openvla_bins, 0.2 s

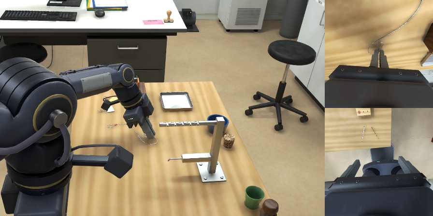R -142 177 482, -6 83 56, 14 56 -82, 110. L -37 82 1161, 39 78 48, 22 -59 78, 4. Camera 742, 6 -83 -56

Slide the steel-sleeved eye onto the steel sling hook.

128 128 128 128 128 128 255 130 130 107 139 163 126 0
